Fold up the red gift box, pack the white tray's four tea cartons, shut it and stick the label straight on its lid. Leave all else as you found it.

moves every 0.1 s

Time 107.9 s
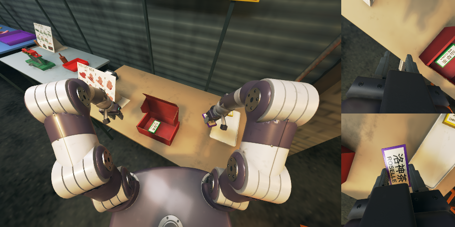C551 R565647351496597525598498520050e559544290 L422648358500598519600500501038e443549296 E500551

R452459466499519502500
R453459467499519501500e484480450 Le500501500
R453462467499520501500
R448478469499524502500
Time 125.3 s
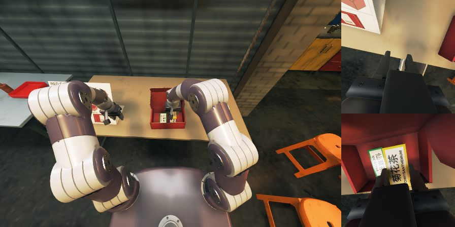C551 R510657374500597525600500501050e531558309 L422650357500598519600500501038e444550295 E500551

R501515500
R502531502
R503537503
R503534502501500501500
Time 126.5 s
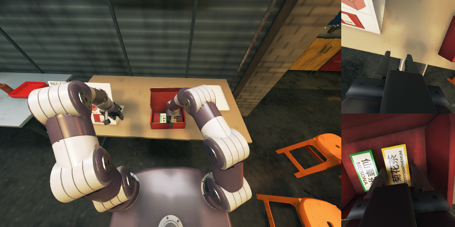C551 R511677375500597525600500501061e528569317 L422650357500598519600500501038e444550295 E500551

R501484499
R501469498500499500500
R500450494501493498500
R499437490504485495500 L502499499500501500500
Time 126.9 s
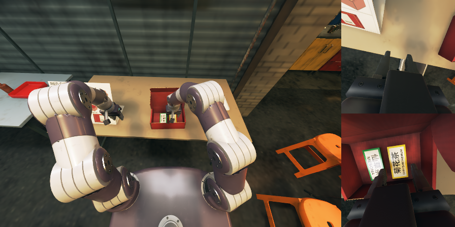C551 R511661374500596527600498509061e530561311 L422650357500598519600500500038e444550295 E500551

R499433488507475491500 L508499500501507499500
R498436488508468489500 L515500503501514499504
R497439492508465487500 L521501505501521498500
R497441496509464485500 L526502506502526497506
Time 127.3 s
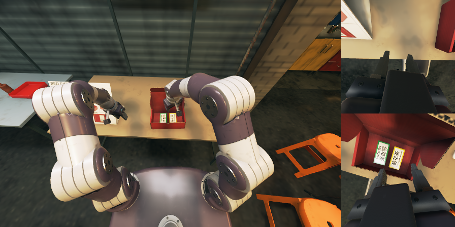C551 R509633370500592539583478552061e535546295 L429650360507598520597498476044e444551297 E500551

R497444500510465483500 L527502506502528497500
R496445504511466482503 L527501505502529497503
R493446512510466482500 L527501505502528497500
R491450522510468482500 L528502505502528497500
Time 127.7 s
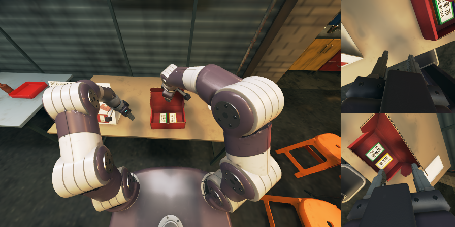C551 R507610374500585553538451579064e539540286 L440651362519597516578495438047e446553300 E500551

R486460540509473483500 L527502506502528497500
R481471555507478486504 L527502505502529497505
R482482554506484489500 L527502505502528496500
R487489543505489492500 L527501505502528496500
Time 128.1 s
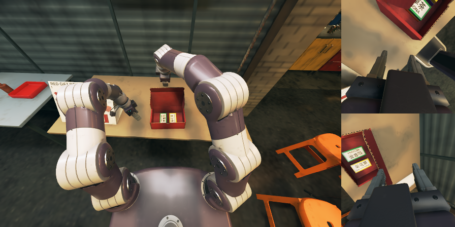C551 R500599395500580560502440580068e533546297 L452653364529595508545494411052e448556304 E500551

R493493523 L526501504502528497500
R499496506502498500500 L526501503503527498504
L523500502504523499500
L517500502503517499500
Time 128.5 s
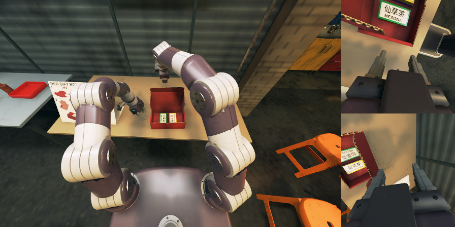C551 R498597399499579561498439579068e531548301 L462653366533595501509498400056e451559309 E500551

Re500501500 L509500501502509499500e502500507
R500500500
hold
L500499499500500500500
hold
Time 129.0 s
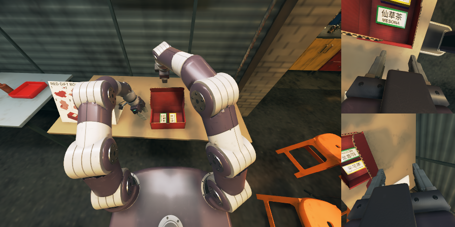C551 R498598399499579561499439579068e531549301 L463654367533594499503498400056e452559311 E500551

hold
hold
R500508506 L507510502499500499500
R500516514 L512521504498500499500
R501520518 L510521503498500499500
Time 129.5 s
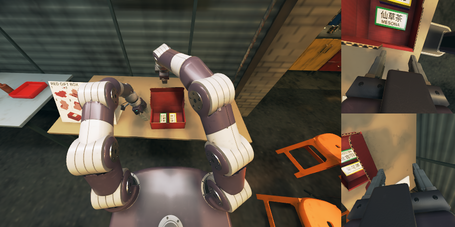C551 R498601402499579561499439579068e530551305 L466658368534594498503497400056e452562315 E500551

R501519514 L506514501
R501512494 L503509498
R501506475 L501506498
R501505467500500500500
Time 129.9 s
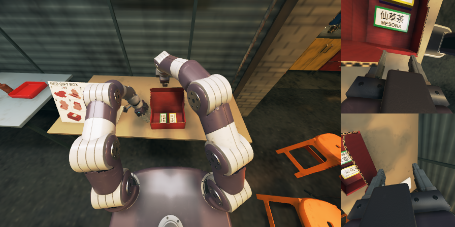C551 R498608401499579562499438579068e530551304 L467663368535594498503497400056e453565316 E500551

R502511468498501500500 L501504498
R501517469496500500500
R502521468495500500500
R502524469494500500500
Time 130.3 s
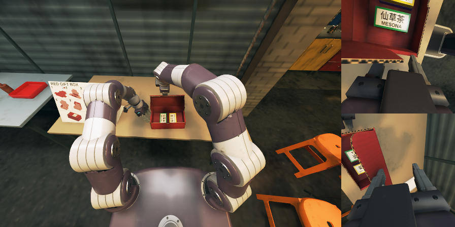C551 R498614387499581559499441581068e532546296 L467663369535594499503497400056e453565317 E500551

R502528472494500499500
R502532474495500499500
R502535477495500499500
R501535480496500499500
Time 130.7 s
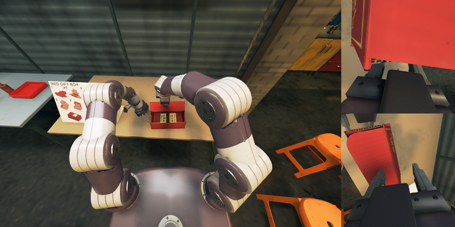C551 R499625377499585553499447585068e532546293 L467663369535594499503498400056e453565317 E500551

R501533484497500499497 L500504498498500501500
R501531487
R501529490500500500491
R501527496
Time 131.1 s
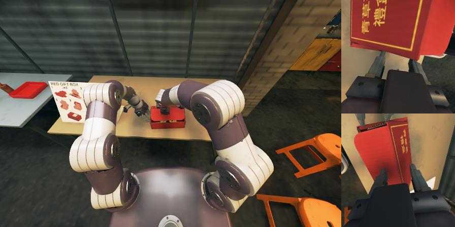C551 R499640369499587550499450587057e530548294 L467663369535594499503498400056e452565317 E500551

R500525502500500500497 L501504497
R500523506
R500521507
R499519505
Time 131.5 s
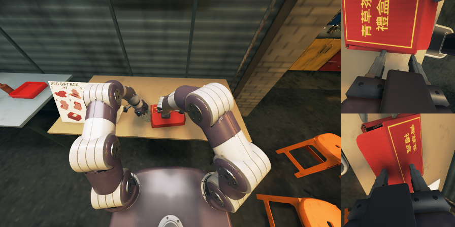C551 R499650370499587549498451587054e528553298 L467663370535594499504498400056e452565317 E500551

R499517503
R499509497
R499503490
R499504485
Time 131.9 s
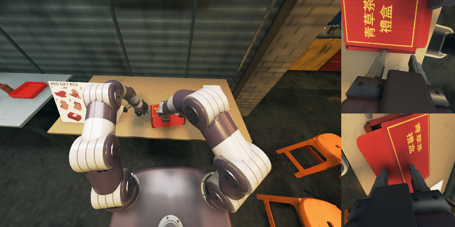C551 R499655367499587549498451587054e527555298 L467663369535594499504498400057e452565317 E500551

R500509485e498502493
R500514488e496505498
R500516493
R501516496
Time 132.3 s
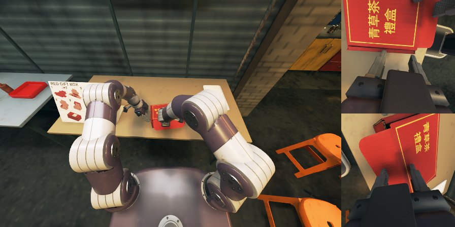C551 R499661362499587550499450587054e526558297 L467662369535594499503498400057e453565316 E500551

R501513498
R501511499
R500508499
R500508499
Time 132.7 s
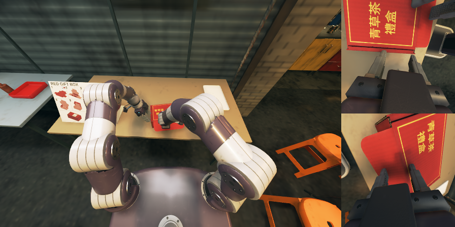C551 R499664362499586551499449586054e525561297 L467662370535594499504498400057e452565317 E500551

hold
hold
hold
hold
L499498497499500500500
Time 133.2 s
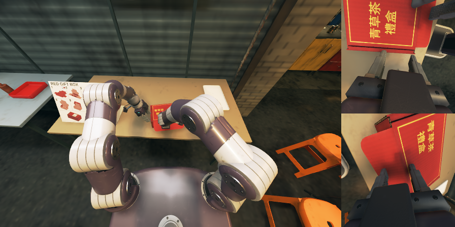C551 R499664362499586551499449586054e525561297 L467662370535594499504498400057e452565317 E500551

L497492500500499500523
L497491512501494502500
L499495521501490504519
L501501519500493503500
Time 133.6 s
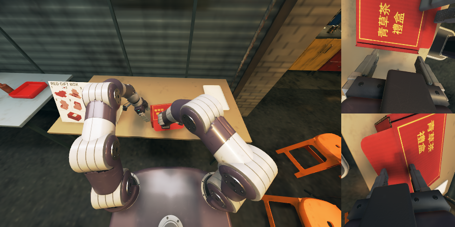C551 R499664362499586551499449586054e525561297 L466660374532595503512499401090e453564317 E500551

L501504514500497501500
L500505507
L500506502
L501508500
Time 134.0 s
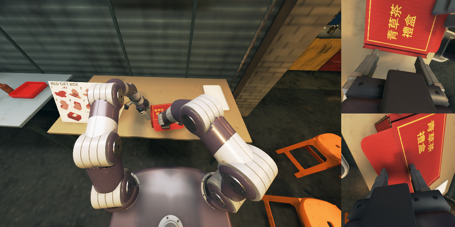C551 R499664362499586551499449586054e525561297 L466662377531595504514499401090e453567320 E500551

R500506499 L500508500
R500503501 L500508499
R500499502498500500528
hold
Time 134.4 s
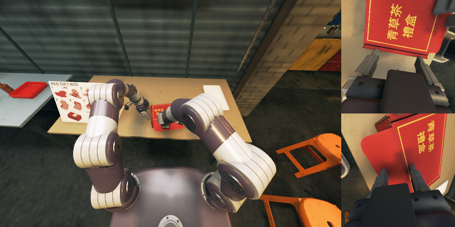C551 R499664362499586550499450586065e525561298 L466663378532595504514500401090e453567320 E500551

R500499502
hold
R500499501501499500500
R499498504506494500500
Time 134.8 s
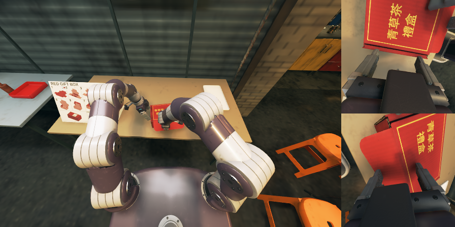C551 R499664363499586550498450586082e525560298 L466663378532595504514500401090e453567320 E500551

R498496507511489501500
R499494510511492501500
R499492513508497501500
R498485514
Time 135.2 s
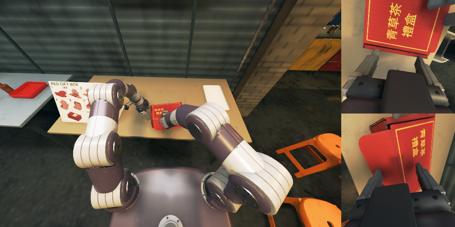C551 R498662366492579561490439579083e529565293 L466663378532595504514500401090e453567320 E500551

R498478514500500500500
R498477513498500500500 L501508499
R498479512498500500500
R499482511498501500500
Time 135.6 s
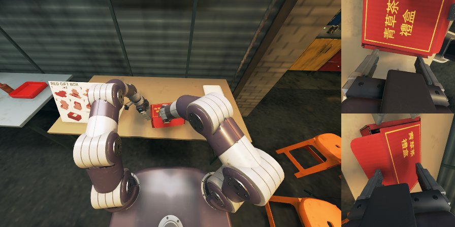C551 R497652371492580560490440579083e529557296 L466663378532595505515500401090e453567320 E500551

R499486510498501500500
R499492507
hold
R500499502501500500500
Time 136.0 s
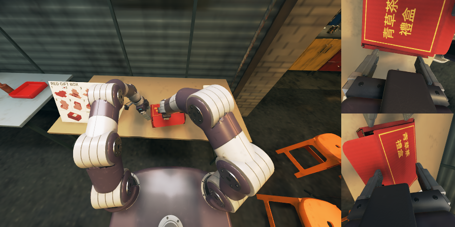C551 R497648373492581558490442581083e529554297 L466663378532595505515500401090e453567320 E500551

hold
R500499500
R501493493499500500500
R503488483496500499506
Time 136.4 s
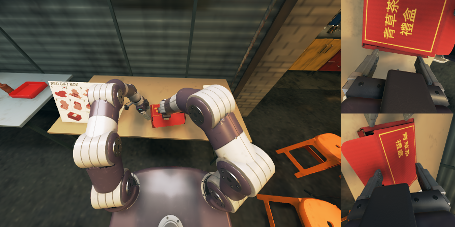C551 R497648373492581558490442581082e529552296 L466663378532595505515500401090e453567320 E500551

R504489471492500499500
R505494463489500499503
R505504467488500498500
R504511474489500498500
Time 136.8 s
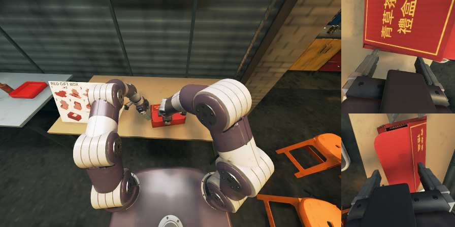C551 R499645359494589546489454588092e531545291 L466663378532595505515500401090e453567320 E500551

R502510485493500499500
hold
hold
hold
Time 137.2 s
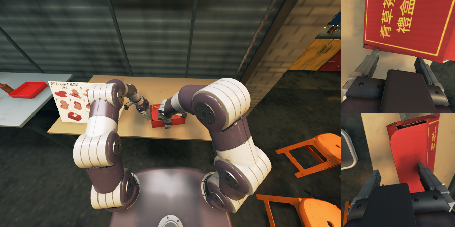C551 R499647355495591541489459590092e531545291 L466663378532595505515500401090e453567320 E500551

hold
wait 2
R500501500
hold
hold
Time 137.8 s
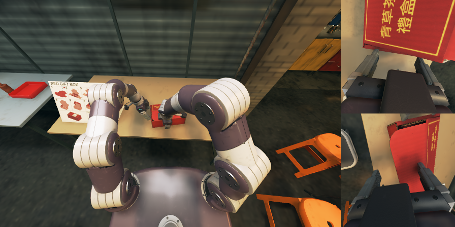C551 R499647355495591540489459591092e530545292 L466663378532595505515500401090e453567320 E500551

hold
R500505505499500500500 L501508498
R499511511 L501509498
R499514513499500500500 L501510498
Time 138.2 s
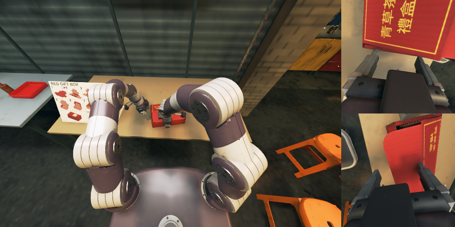C551 R499650358495592540488460591091e529547295 L466663378532595505515500401090e453567320 E500551

R498514513499500500500
R498510514498500500500
R498505515497500500500
R499504511502500500500
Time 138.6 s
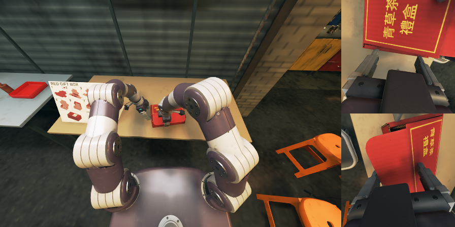C551 R498654364495593537488462592092e527551301 L466663378532594505515501401090e453567320 E500551

R501504507508500501500
R500504504510500502500
R500504504510500501500
R499502508511500501500
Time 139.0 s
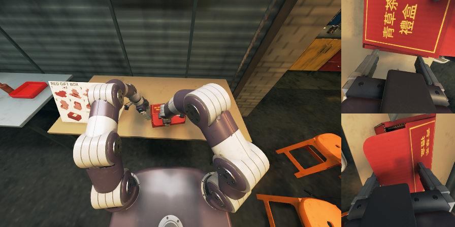C551 R498656365494587549489451586092e527554299 L466663378532594505515500401090e453567320 E500551

R498500512511500502500
R498496515505500501500
R498491518498500500500
R498491520492501499500
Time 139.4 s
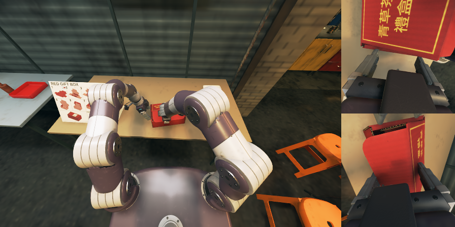C551 R497654371493583555489444582092e527556299 L466663378532594505515501401090e453567320 E500551

R499493520488501498500
R498499519487500498500
R497508519487500499500
R497515518488500500500
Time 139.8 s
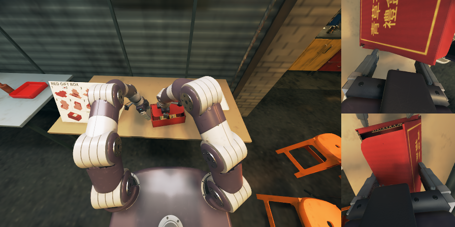C551 R496651380496591541488459590094e525555308 L466663379532595507515502401090e453568321 E500551

R497521515489500501500
R497521511490501500500
hold
hold
